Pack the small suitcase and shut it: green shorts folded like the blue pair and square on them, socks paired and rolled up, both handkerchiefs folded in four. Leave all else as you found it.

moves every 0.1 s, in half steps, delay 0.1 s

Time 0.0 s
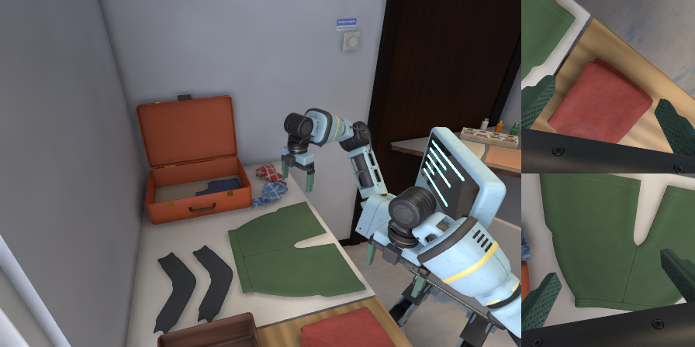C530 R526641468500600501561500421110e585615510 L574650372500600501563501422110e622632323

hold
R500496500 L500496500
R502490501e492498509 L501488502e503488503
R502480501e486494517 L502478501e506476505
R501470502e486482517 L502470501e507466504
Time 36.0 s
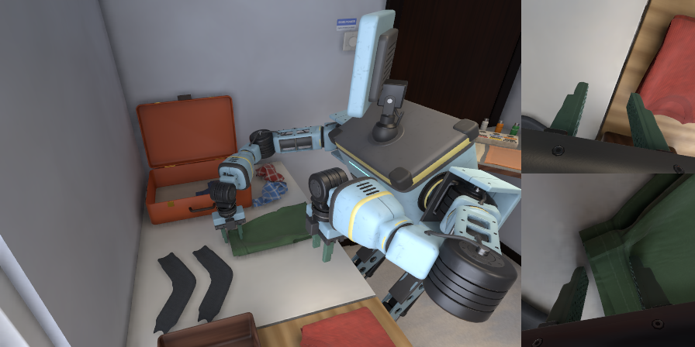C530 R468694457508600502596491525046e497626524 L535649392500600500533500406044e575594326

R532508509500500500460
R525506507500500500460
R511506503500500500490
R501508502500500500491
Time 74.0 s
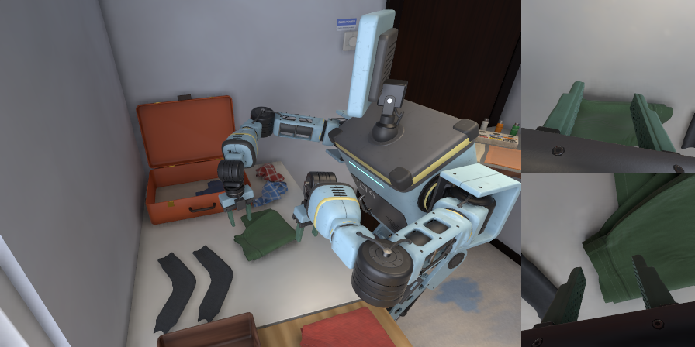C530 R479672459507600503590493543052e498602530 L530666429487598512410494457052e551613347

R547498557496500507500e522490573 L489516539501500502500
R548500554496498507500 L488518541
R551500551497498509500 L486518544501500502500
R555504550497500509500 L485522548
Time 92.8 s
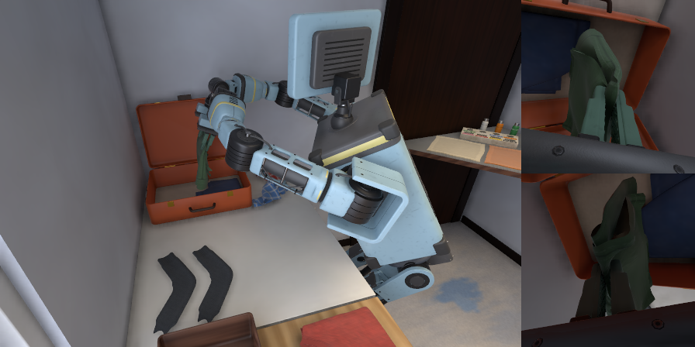C530 R429625538457589485586546523007e524590573 L436626509453588502414455477008e484590435

R448532493497502511500 L449532490497500511500
R451536492497500511500 L451536490497500511500e496514499
R453538491499500511500 L453540491497500511500
R456540493499502511500 L456540493497500511500
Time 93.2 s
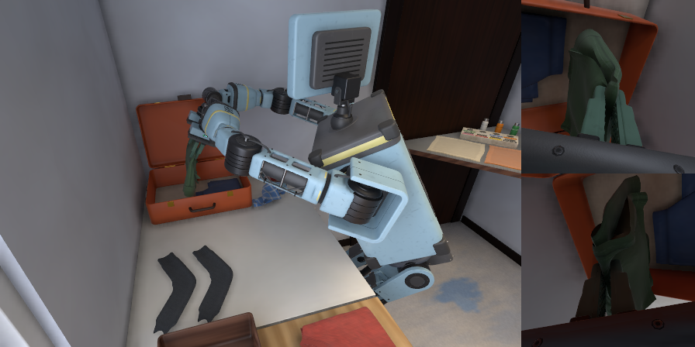C530 R418633536450585484583552522007e518597567 L425633507446584501417448479008e483594436

R458542492497500509500 L459542489497500509500
R460542493497500509500 L462542491499500509500
R469536495499500509500e487522483 L469536493498500507500
R480526496e494512487 L477526494499500504500
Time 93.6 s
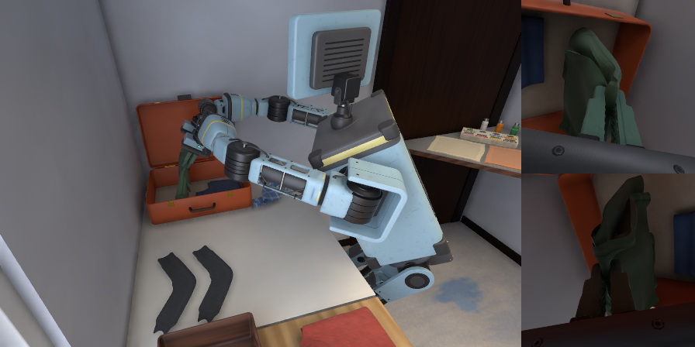C530 R410642535445582482579557521007e515603563 L417642506442581499421443480008e482600436

R489512499499500504500e496506495 L491512497499500504500
hold
hold
hold
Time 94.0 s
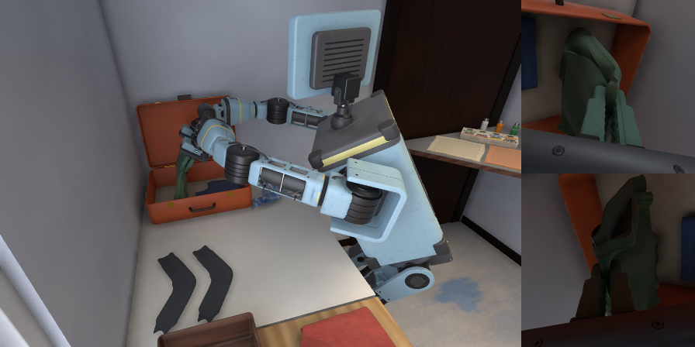C530 R408643534444581482578559521007e514604562 L416644505440580499422441480008e482601436

hold
hold
hold
hold
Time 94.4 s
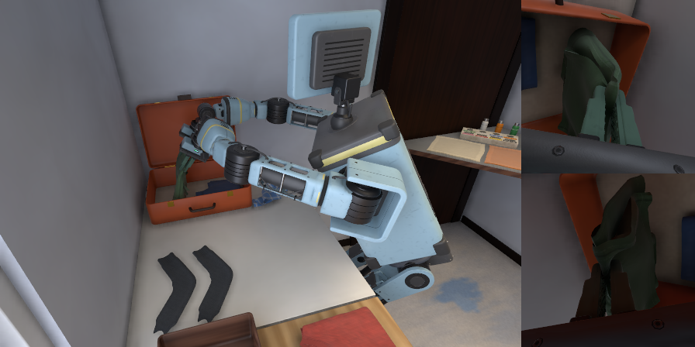C530 R408643534444581482578559521007e514604562 L416644505440580499422441480008e482601436

hold
hold
hold
hold
